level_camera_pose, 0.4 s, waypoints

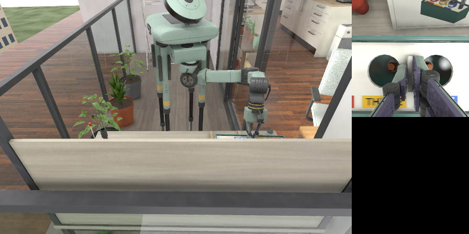R 321 677 729, -2 95 -31, -100 0 7, 6. Base. Camera 807, -2 59 80, 100 3 0
R580669432498595469400500507006 B500500500

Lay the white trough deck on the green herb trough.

R580669432498595469400500507020
